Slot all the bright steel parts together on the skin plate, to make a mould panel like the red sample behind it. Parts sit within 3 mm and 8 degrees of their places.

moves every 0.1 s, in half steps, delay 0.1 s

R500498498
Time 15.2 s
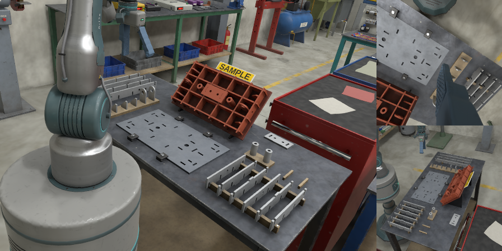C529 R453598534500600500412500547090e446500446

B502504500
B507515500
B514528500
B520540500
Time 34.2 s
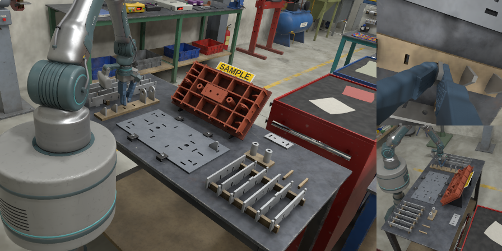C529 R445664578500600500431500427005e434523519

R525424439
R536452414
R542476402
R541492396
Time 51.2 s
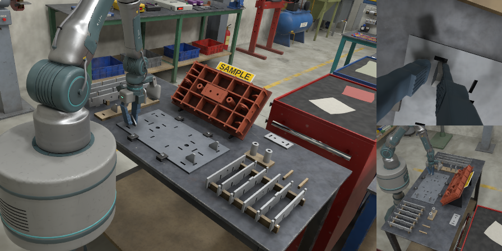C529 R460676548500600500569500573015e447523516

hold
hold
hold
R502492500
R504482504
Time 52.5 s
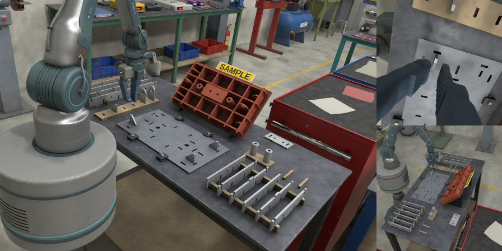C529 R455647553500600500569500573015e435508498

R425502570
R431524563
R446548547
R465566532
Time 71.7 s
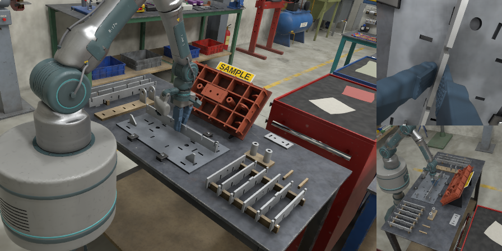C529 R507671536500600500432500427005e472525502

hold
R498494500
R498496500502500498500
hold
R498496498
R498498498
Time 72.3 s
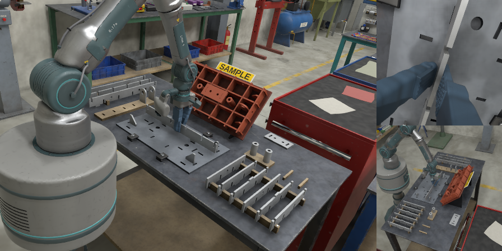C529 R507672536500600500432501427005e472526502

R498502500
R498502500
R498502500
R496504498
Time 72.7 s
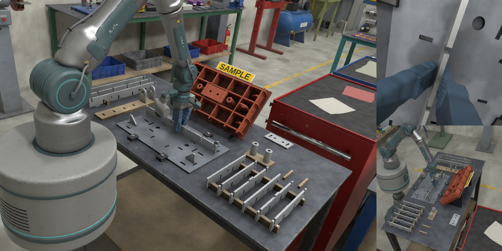C529 R507673536500600500431500427005e473527503

R496506498
hold
hold
R498502500500500500510
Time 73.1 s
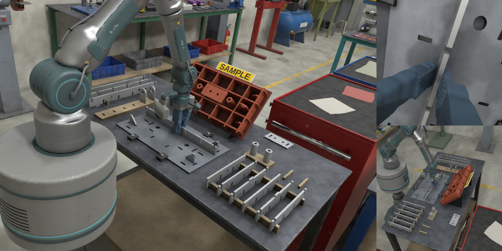C529 R507675536501600501432501427005e473527504

R498502500500500500509
hold
hold
hold
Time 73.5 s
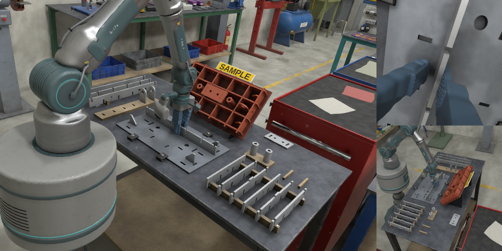C529 R507675536500600500432501427015e473528504

hold
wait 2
R496492496
R494482494
R494460494
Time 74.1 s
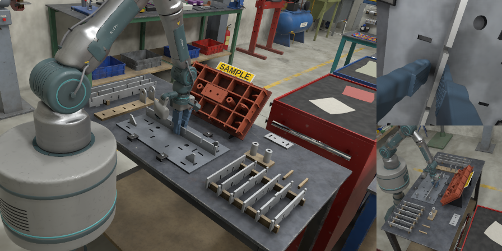C529 R507674536500600501432501427015e473527503

R496436496
R496412498
R494396504500502500500
R481396519500510502500
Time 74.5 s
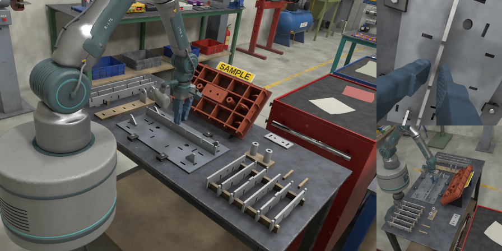C529 R506657536501600501431501428015e464517495

R466408538500520502500
R449440556498530500500
R437468569498536500500
R431488573500538502500
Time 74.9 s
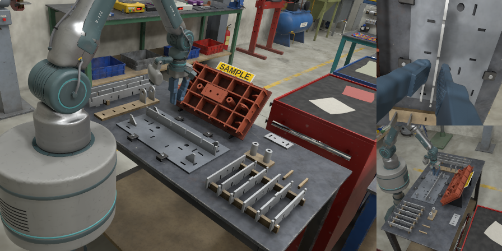C529 R497643547501600500418501443015e454512494

R431496571500540502500
R433498571502540500500
R433498571502538500500
R433498571502538502500
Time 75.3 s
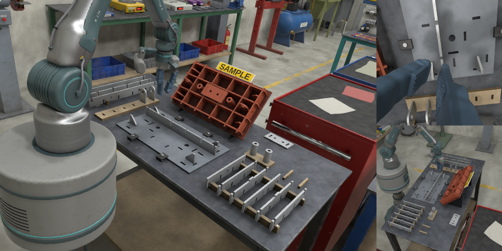C529 R483643562501600500405501469015e448514502

R433500571502538502500
R433498571502538502500
R433498571502540502500
R435498571502540502500
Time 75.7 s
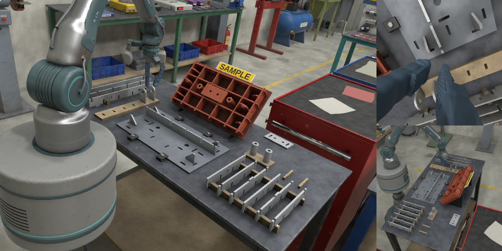C529 R469643578500600500400500497015e443517510

R435498571500538500500
R435498571500538500500
R435498571502538502500
R435498569502538502500
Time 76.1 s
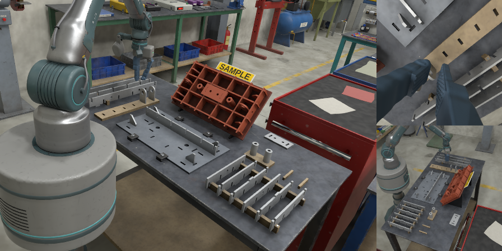C529 R455643593500600499403500526015e437523519

R435498569502540500500
R435498571502540500500
R435502569502538502500
R439516567502536502500
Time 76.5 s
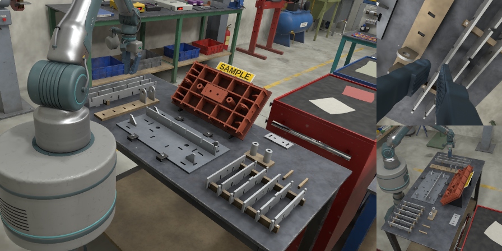C529 R441643609500600499415500552015e430531528

R445534561502534502500
R460556544502526500500
R475572525502514500500
R490572508502506502500
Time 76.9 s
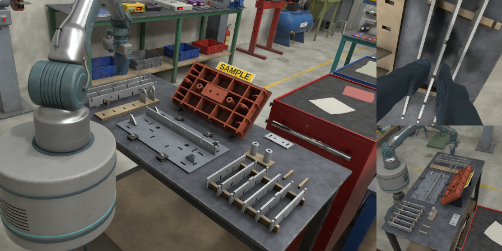C529 R432655619500600499426501568015e426542537

R498558500
R502532496
hold
hold
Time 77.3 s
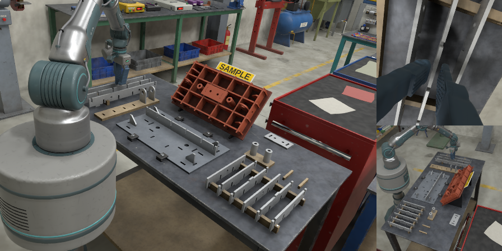C529 R432663620499600500427500568015e426547540

hold
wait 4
R504496496
hold
hold
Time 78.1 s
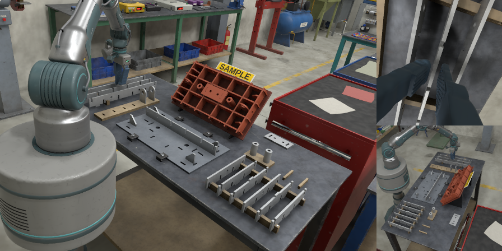C529 R432663619499600500427499568015e427546540

hold
R500508496500500498500
R500522496
R500534496
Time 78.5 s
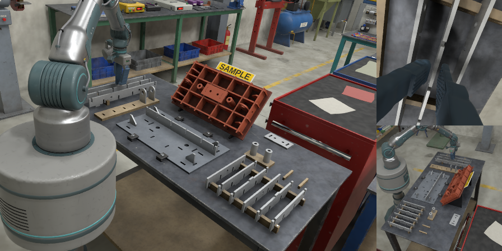C529 R432664619500600500427500568015e426548541

R502540496
R504536494
R504526494
R502512496
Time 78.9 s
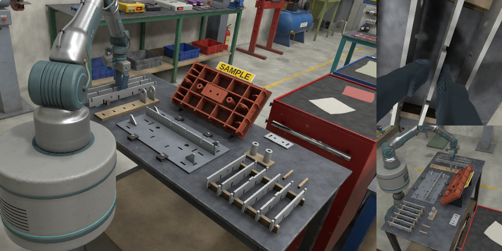C529 R432673619500600500427500568015e427552543

hold
hold
R500496498500500500485
hold
hold
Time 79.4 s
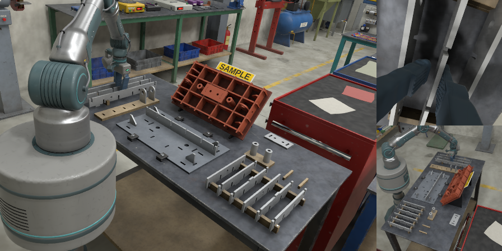C529 R432674619500600500427500568015e427552543

hold
hold
hold
hold
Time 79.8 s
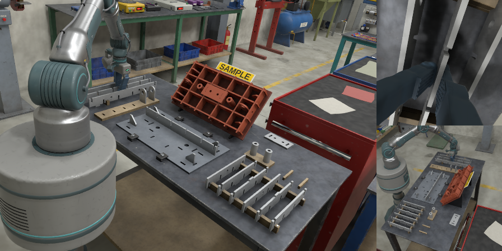C529 R432674619500600500427500568006e427552543

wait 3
R502480498
R502460498
R502428498
R504404492502498500500
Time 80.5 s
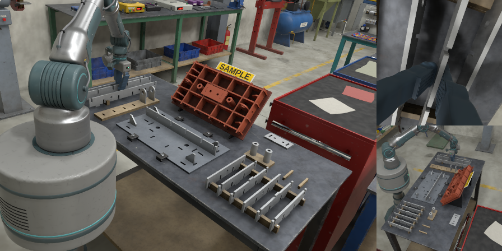C529 R432667619500600500427500568006e427548541

R513396475502490500500
R526404457500482500500
R541432436498472500500
R553460424498466500500
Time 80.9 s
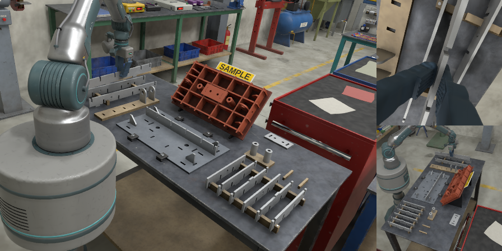C529 R437649611500600501418500558005e429534531

R556484415498464500500
R554490415498464500500
R554492415498464500500
R554492415498464500500
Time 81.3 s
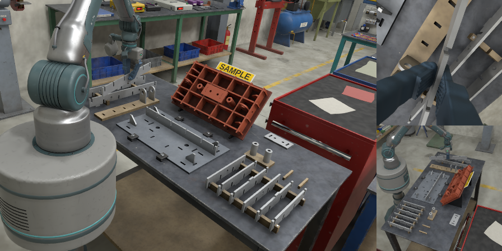C529 R449648594500600501405500533005e434524521

R554492413498464498500
R554494413498462498500
R554494415498462500500
R554494415498464500500
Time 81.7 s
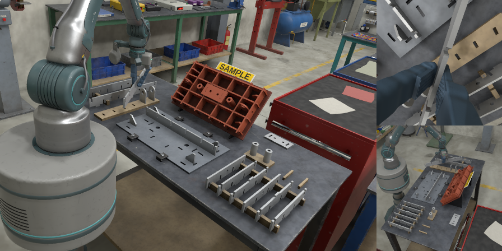C529 R460648576500600501400500504005e440517511

R554492415500464500500
R554492415500464498500
R554492415498464498500
R552494416498464498500
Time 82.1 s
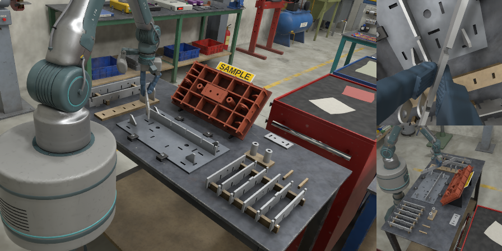C529 R472648558500600501403500476005e444512501

R552494418498464498500
R554494415498464498500
R554492415498464500500
R552496416498464500500
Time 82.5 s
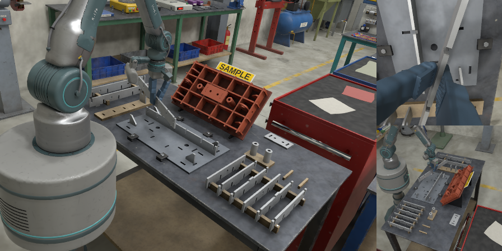C529 R483648541499600501414500450005e449509492

R552506420498464498500
R549522424498466498500
R537544438498474498500
R526564459498482498500
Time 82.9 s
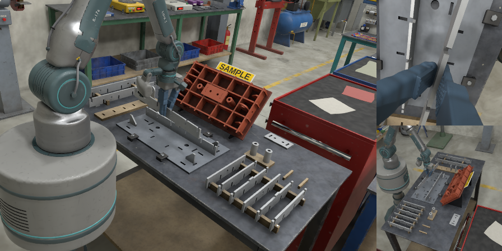C529 R493654525499600501429500430006e457510488

R511572479
R502566492
R498548498
R496528498
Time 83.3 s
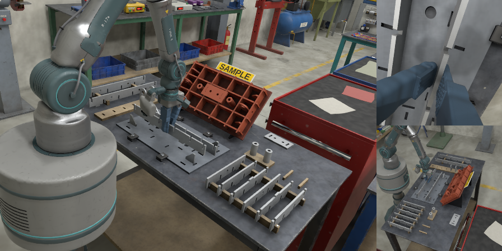C529 R495669523500600500431500427005e466518496

R498510500
hold
R498494500
hold
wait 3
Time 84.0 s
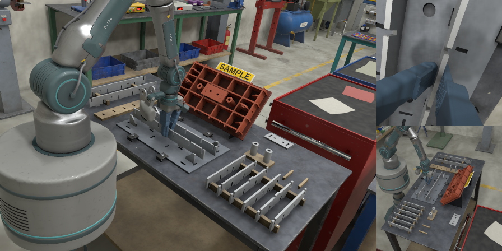C529 R495671523500600500431500427005e467519497

R496494502
hold
R496494500
R498494498502498500500
hold
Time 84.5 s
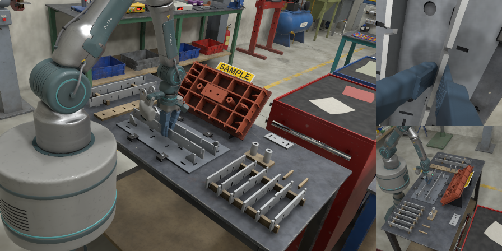C529 R495671523500600500431500427005e467519497

hold
R498496498
R498498498
R498500498
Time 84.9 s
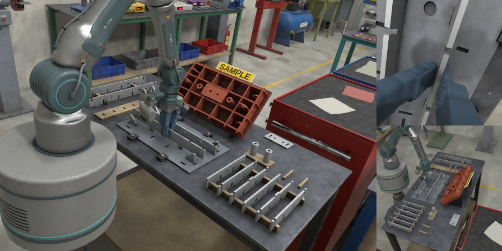C529 R495671523500600501432501427005e468520497

R498500500
R498500500
R498500498
R498502498
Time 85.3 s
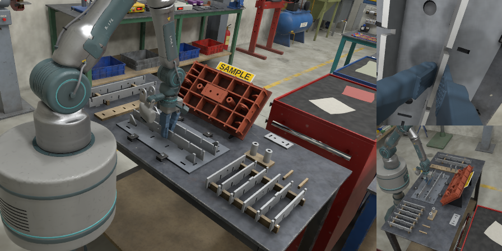C529 R495673523500600501432500427005e469521498

R498504498
R498506500
R498504498
R498500498
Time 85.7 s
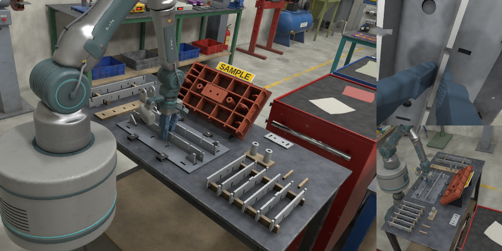C529 R495675523500600500432500427006e470522499

hold
hold
R498504498500500500510
R498504498500500500509
hold
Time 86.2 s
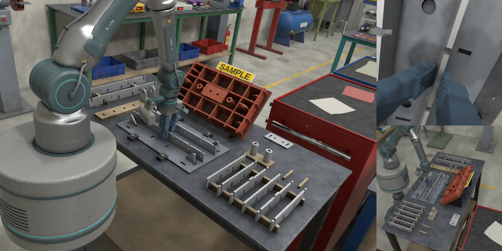C529 R495675523500600501432501427009e470522499

hold
hold
hold
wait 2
R496490496
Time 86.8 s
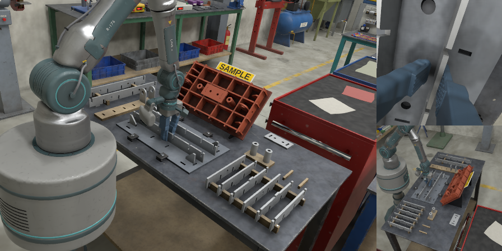C529 R495676523500600501432501427015e470523499

R494480494
R494460496
R496440498
R500418498
